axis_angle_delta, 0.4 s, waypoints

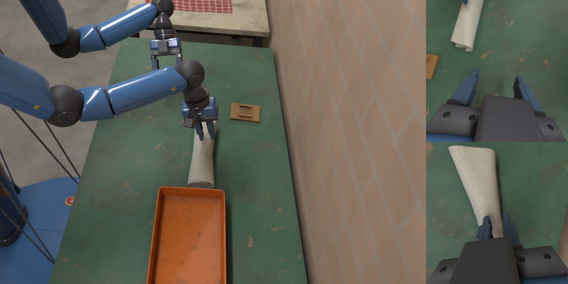R 624 64 861, 26 0 -97, 96 5 26, 22. L 476 274 885, 19 -61 -77, -98 -4 -21, 68. Camera 641 -739 1708, 0 68 -74, 99 8 8

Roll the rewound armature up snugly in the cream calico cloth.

right position: -1.9 -0.1 0.9; rotation: -0.40 -0.92 -0.03 0.4; gripper: 8.0
left position: -0.1 0.0 0.1; rotation: 0.53 -0.84 -0.09 0.1
